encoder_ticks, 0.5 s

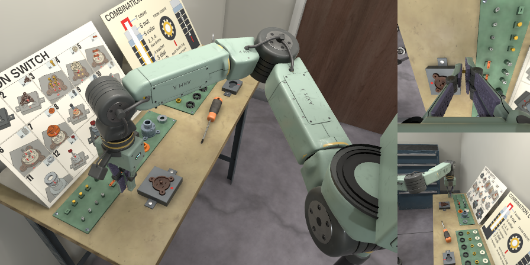R joints 55 105 -84 115 -75 89 -30, 665 33 884, 1 0 -100, 100 1 1, 5. Torso joints 611. Base. Camera 359 332 1457, 28 -65 -71, -90 -43 4
2673,3242,1093,3353,1199,3057,1705,5,611,0,0,2048

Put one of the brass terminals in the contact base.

2794,3227,1105,3455,1194,3051,1685,0,611,0,0,2048
